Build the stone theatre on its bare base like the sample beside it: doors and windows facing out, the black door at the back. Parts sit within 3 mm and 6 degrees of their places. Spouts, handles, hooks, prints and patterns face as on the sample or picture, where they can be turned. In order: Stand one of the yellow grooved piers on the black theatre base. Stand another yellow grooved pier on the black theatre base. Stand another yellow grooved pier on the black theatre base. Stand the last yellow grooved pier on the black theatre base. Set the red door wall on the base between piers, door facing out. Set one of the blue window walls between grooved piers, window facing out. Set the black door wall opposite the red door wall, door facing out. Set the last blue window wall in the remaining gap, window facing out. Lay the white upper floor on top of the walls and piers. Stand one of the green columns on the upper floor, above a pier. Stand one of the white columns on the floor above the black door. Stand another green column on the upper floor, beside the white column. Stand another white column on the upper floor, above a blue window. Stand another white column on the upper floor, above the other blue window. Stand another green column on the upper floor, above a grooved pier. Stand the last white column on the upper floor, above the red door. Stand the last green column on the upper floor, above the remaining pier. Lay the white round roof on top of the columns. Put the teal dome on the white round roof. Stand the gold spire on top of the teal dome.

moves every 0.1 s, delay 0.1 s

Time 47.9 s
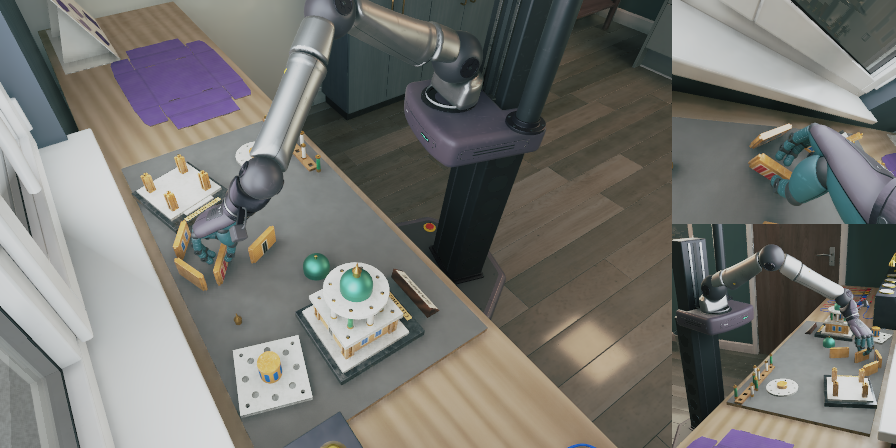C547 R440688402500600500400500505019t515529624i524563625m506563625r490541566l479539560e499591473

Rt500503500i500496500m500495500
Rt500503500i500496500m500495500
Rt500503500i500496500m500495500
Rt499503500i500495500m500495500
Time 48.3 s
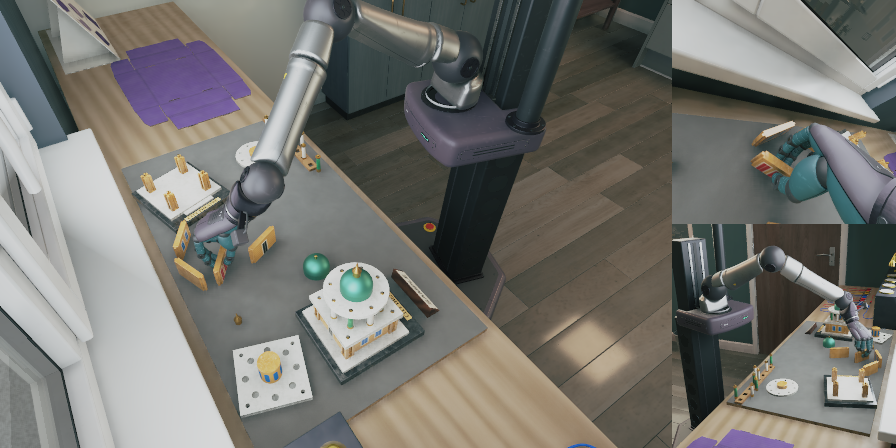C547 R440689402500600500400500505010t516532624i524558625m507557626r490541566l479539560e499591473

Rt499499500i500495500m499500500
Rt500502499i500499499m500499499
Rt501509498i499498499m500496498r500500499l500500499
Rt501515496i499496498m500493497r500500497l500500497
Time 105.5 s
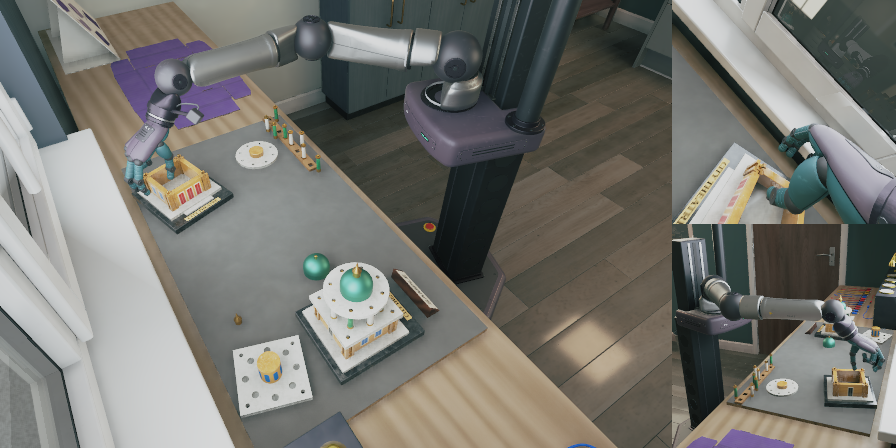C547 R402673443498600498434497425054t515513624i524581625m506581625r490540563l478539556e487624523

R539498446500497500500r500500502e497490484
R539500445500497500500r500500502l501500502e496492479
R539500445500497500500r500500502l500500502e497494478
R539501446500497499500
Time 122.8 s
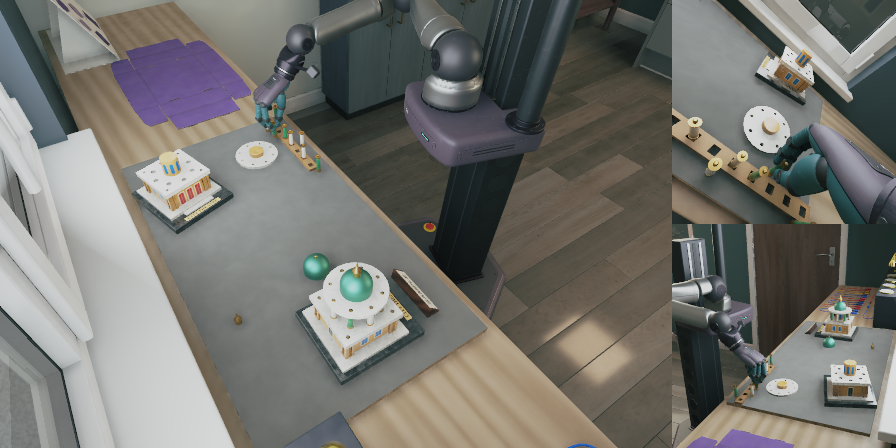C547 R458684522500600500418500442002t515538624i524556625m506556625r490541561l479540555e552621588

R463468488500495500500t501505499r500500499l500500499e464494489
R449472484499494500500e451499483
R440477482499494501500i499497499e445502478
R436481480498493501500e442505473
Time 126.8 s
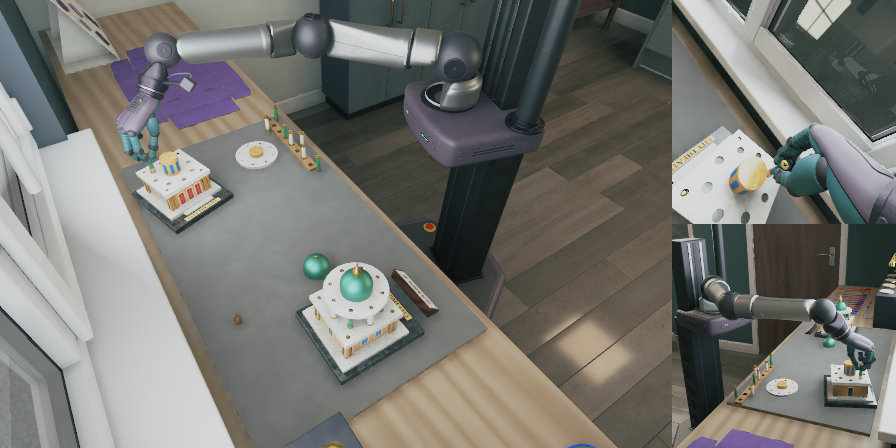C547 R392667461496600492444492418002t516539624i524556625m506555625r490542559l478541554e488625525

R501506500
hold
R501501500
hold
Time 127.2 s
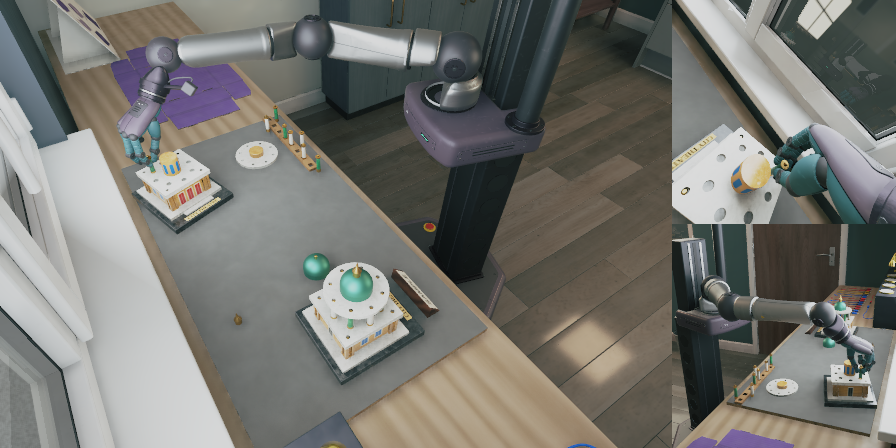C547 R392669461496600492444492418002t516539624i524556625m506555625r490542559l478541554e488626525

hold
Rt500503499
Rt500501500i500499500m500499500
R501500500500499500500t500499500i500501500m500501500
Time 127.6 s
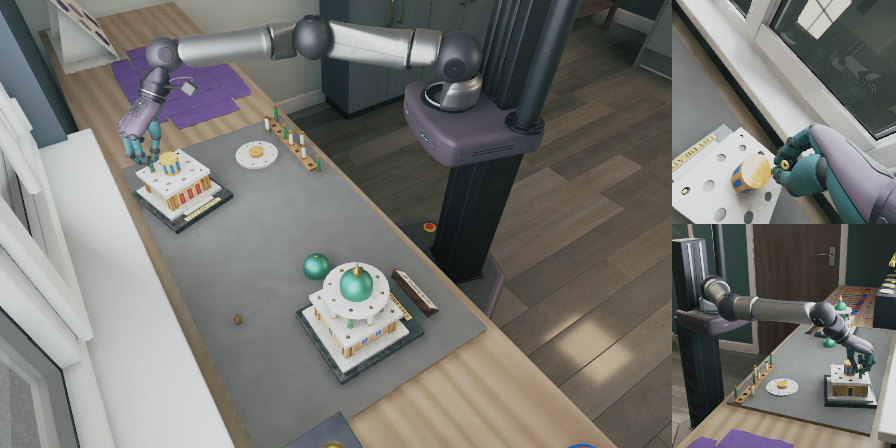C547 R392669461496600492444492418003t515538624i524556625m506555625r490542559l478541554e488626525

Rt500497500i500504500m500504500
Rt500494500i500506500m500506500
R501497500500499500500t500490500i500510500m500511500r500499503l500500502
R501484500500500500500i500507500m500508500r500499505l500500503
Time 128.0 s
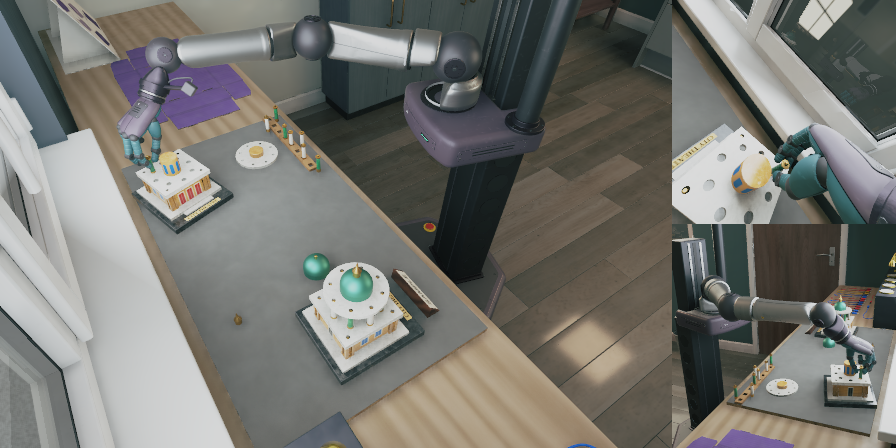C547 R392669461497600492445492417015t515532624i524563626m506562625r490541560l478540554e488626525

R503471502500501500500l500500503
R514467508500502500500r500499503e507485519
R527472517500503499500r500500502l500500502e513487538
R540484526501503499500e521492555
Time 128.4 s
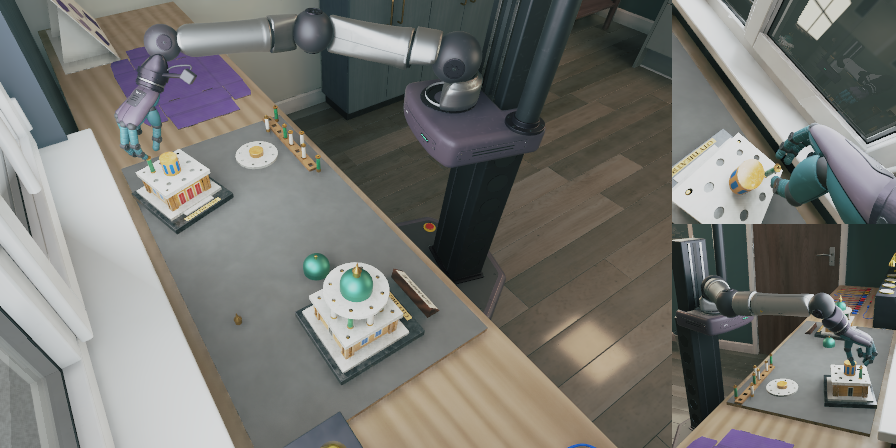C547 R396660463497600493443492418024t515527624i524567625m506567625r490540565l478540557e490621530

R548495531501503499500r500500501
R553503533501503499500l501499501
R555507534501503499500
R556509534501503498500e539496554
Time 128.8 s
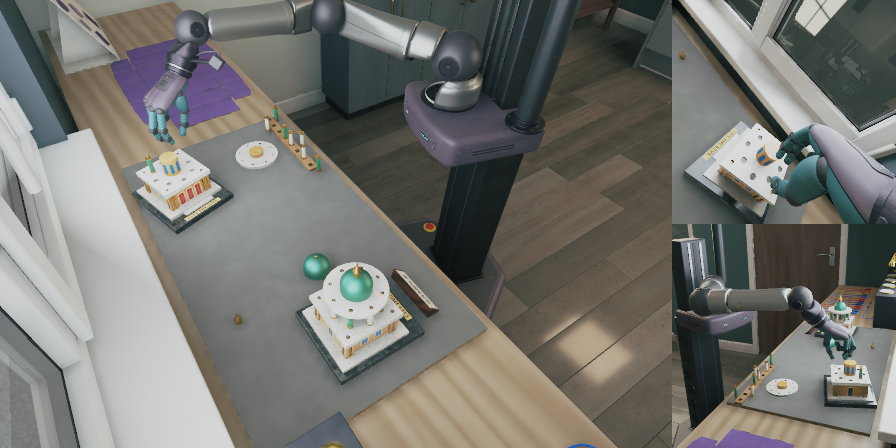C547 R412659474497600494440493420025t515527624i524567625m506567625r490540566l478540559e500618552

R555509534501503498500e540498549
R555510534502504498500e542498545
R555509533e545495542
R555509533502503499500e547496539
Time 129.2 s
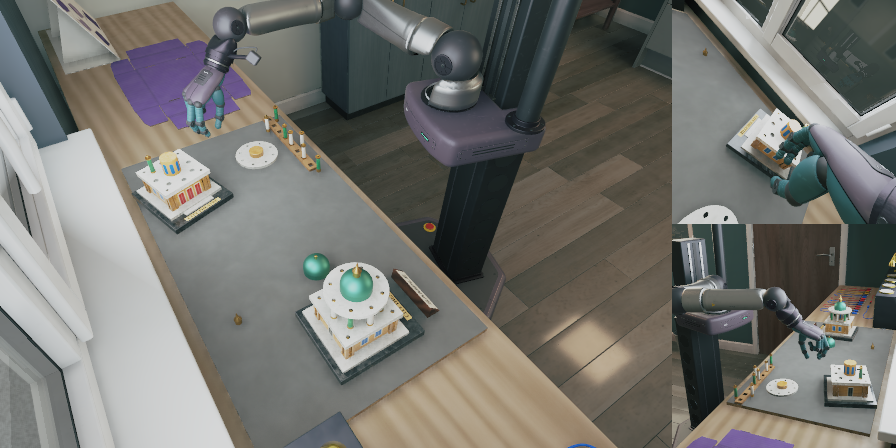C547 R430663486498600496437496423025t515527624i524567625m506567625r490540566l479539559e514617568

R554509533501503499500l500500501e549497536
R554509533501504499500e551498533
R554510534502504498500e552500530
R554511533502503498500
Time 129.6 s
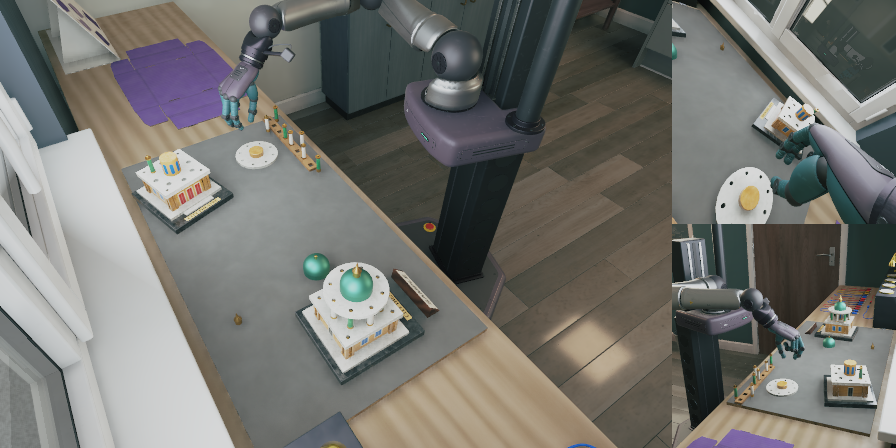C547 R450666499499600498433498426025t515527624i524567625m506567625r490540566l478539560e532616580

R553513533502503498500
R550519531501503499500
R545524528501503499500e552509517
R534527520e539513512
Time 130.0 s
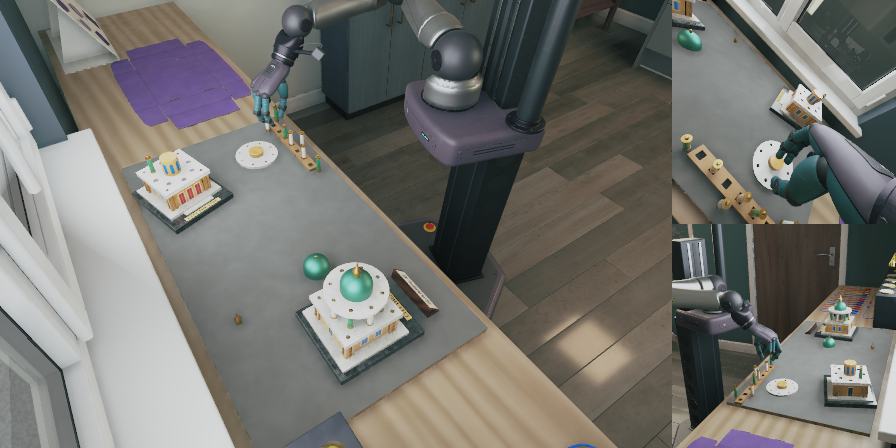C547 R465672509500600499430499428025t515527624i524567625m506567625r490540566l478539560e550617587

R521526511e523513507
R510519505e510509503
R504510501e503504501
Re500501500
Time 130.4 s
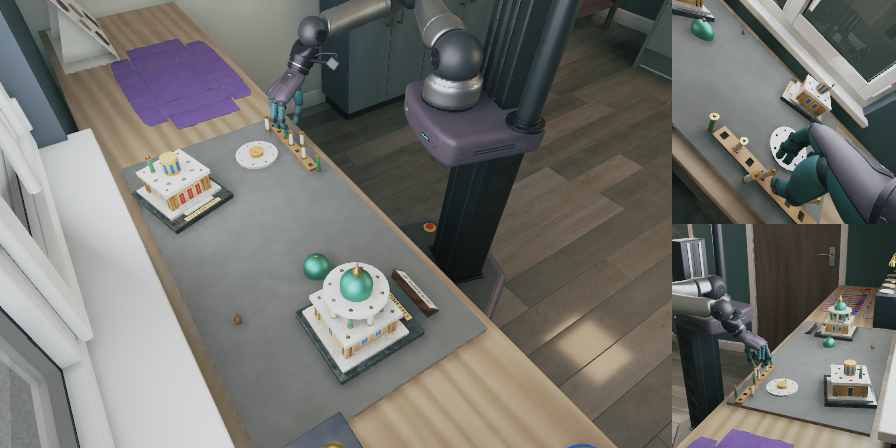C547 R470679512500600499430500429025t515527624i524567625m506567625r490540566l478539560e556621589

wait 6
R500500499
hold
hold
hold
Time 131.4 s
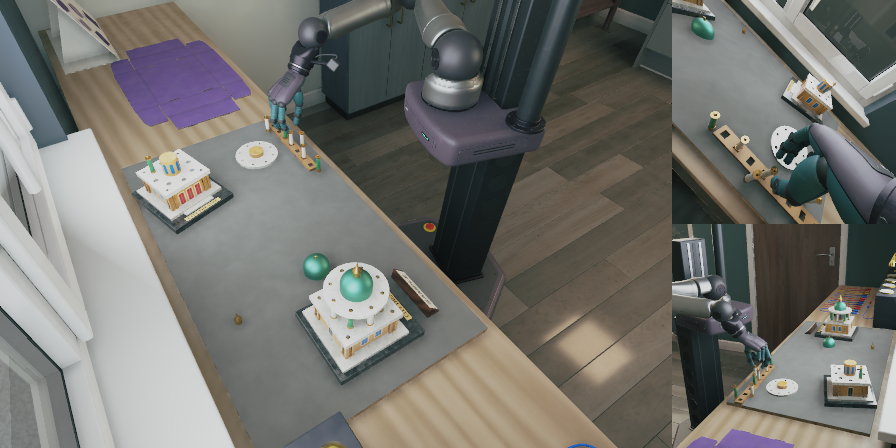C547 R470679512500600500430500429025t515527624i524567625m506567625r490540566l478539560e556621589

R501509499t500505500i500495500m500496501
R501518499
R501522499i500494500m500495500e499510501
R500519499t500504500i500494500m500494500e499510501
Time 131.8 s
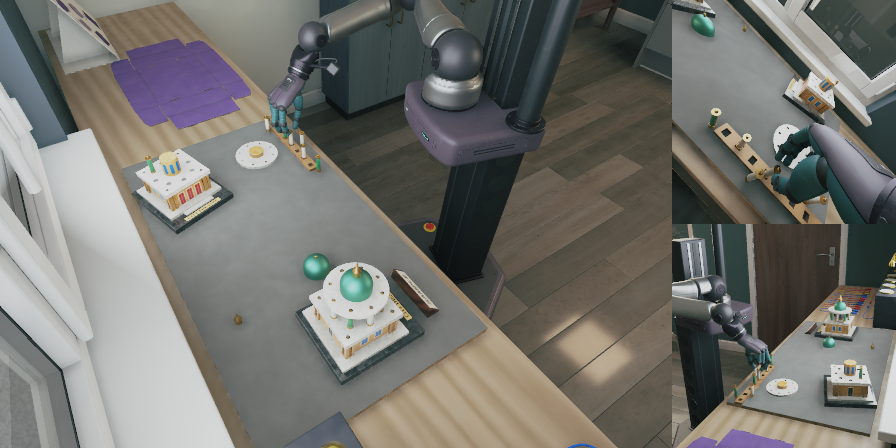C547 R470684512500600500430500429016t515532624i524562626m506563626r490540566l478539560e555622589

R500511499t500504500i500494500m500494500e500507501
Rt500504500i500494500m500495500e499503500
Rt500504500i500494500m500494500
Rt499504500i500494500m500494500
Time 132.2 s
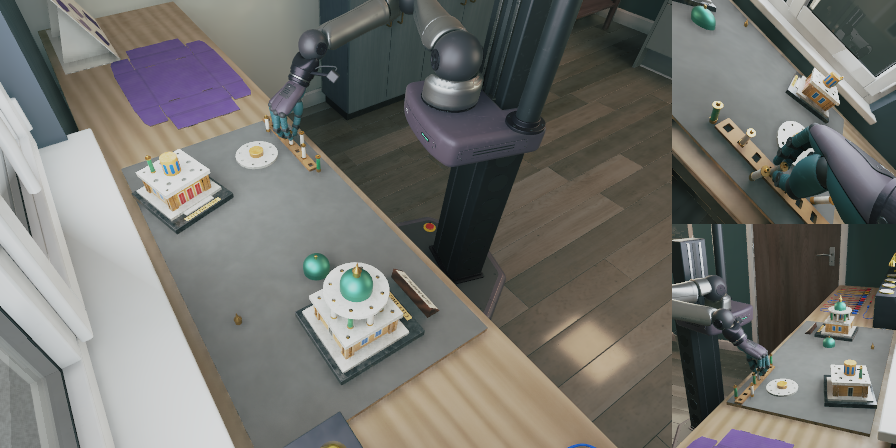C547 R470687512500600500430500429004t516536624i524555626m506556626r490540566l478539560e555624589

Rt499500500i499497500m500497500
Rt500505498i499497498m500499498r500500499l501500499
Rt501507497i499497498m500499498r500500497l501500497
Rt501507498i500500499
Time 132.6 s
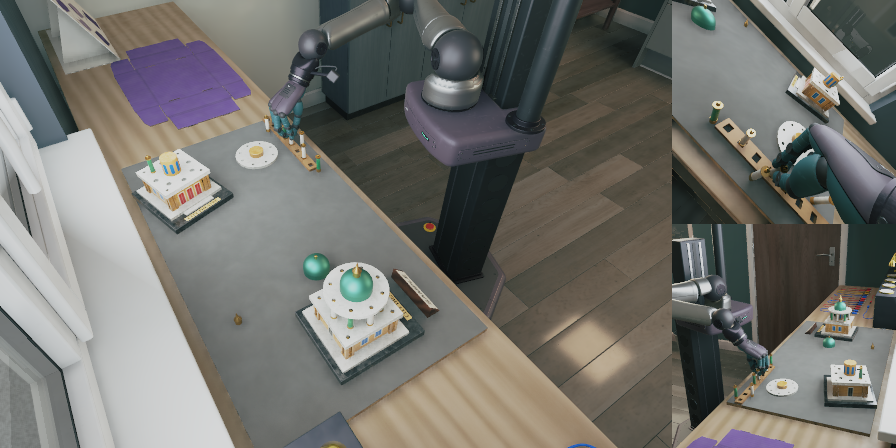C547 R470687512500600500430500429002t514535624i524550626m506554625r490540565l479539559e555624589

Rt502505498i500502499r500500497l500500497
Rt502505499i500502500r500501498
Rt502505499r500501498l500501498
Rt501504499i499499499
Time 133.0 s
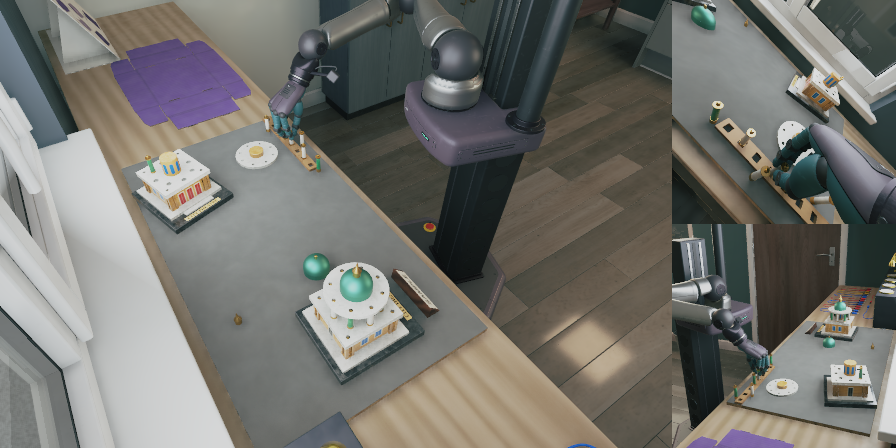C547 R470687512500600500430500429002t516537624i524553626m506555625r490541562l479540556e555624589

R501494500
R501485500
R495475496501502500500e493486497
R484469490501505500500e482479494
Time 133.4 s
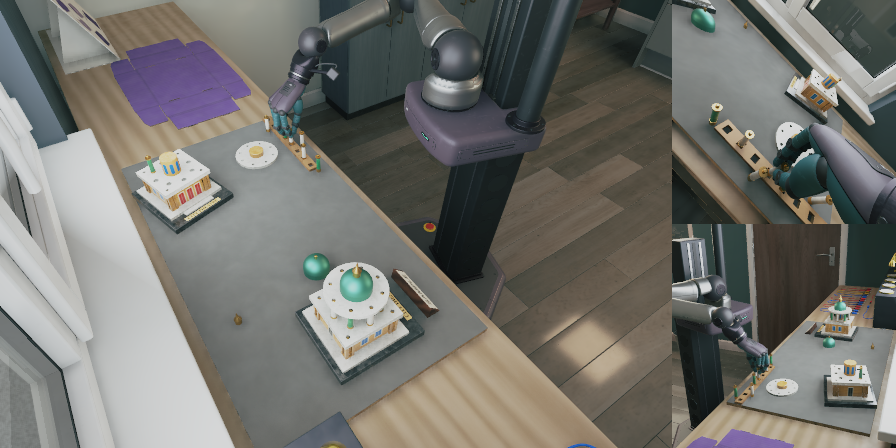C547 R470683512500600500430500429002t516537624i523554625m506555625r490541561l478541555e555622589

R470468482501508500500e464475487
R458472475501511499500e452473482
R451477471502513499500t499503499i500497499e444472475
R447481468502514500500e442474470
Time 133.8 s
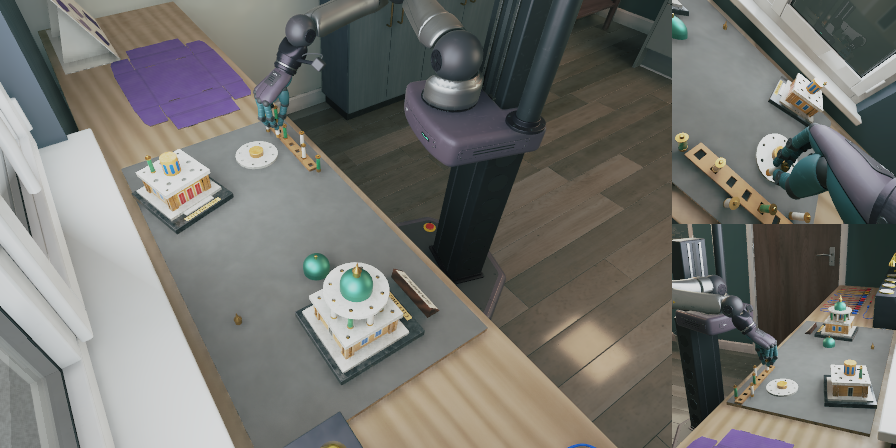C547 R458674505502600501422502437002t516537624i524553625m506555625r490541561l478541555e541613584

R446482468502515500500e443478466
R445483468502515501500e445480462
R446484468502515500500t499505499r500501499e448482459
R446484468502515501500e450486456
